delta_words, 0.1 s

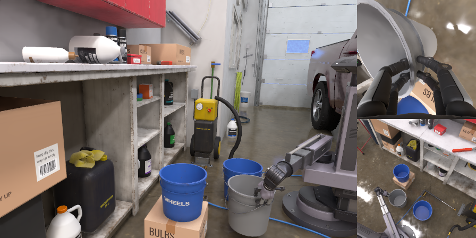R 452 699 1171, -4 84 53, 7 53 -84, 1, tips 18 -9 146, 18 8 146, -18 4 146, -18 -11 147. Camera 1004, 0 22 98, 100 -2 0

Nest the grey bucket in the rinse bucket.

R left 1 up 30 tipaway 1 close 1t500525485i500462474m500466476r500538474
